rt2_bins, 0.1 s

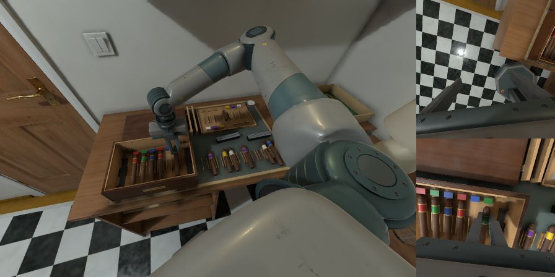R 506 -159 889, 0 0 -100, -42 -91 0, 18. L 483 376 1102, 0 0 -100, 0 -100 0, 128. Base. Head -37 50. Camera 117 -45 1434, 51 -38 -77, -60 -80 0

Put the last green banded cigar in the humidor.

0 128 128 124 128 128 128 223 128 128 128 128 128 128 0 128 128 128 128 128
